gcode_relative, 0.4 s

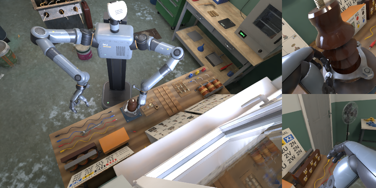R 578 -214 324, 55 34 -76, 52 -86 0, 72, tips 17 2 124, 28 91 125, 6 91 124, -13 40 66. L 456 210 115, 0 -19 -98, -100 -8 2, 7, tips 18 -30 107, 25 -61 110, 6 -45 63, -14 -43 56. Base. Camera 987 66 1344, -46 13 -88, 4 99 12

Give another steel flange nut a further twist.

T1 G91 G1 X0.0 Y0.0 Z0.0 A0.0 B0.0 C0.0 S71.9
T2 G91 G1 X0.0 Y-0.4 Z0.1 A0.0 B0.0 C0.0 S11.9
T2 M100 (thumb) 0.0 2.0 0.1
T2 M100 (index) 0.3 -2.9 0.0
T2 M100 (middle) 0.0 0.4 7.6
T2 M100 (ring) -0.1 0.9 6.2
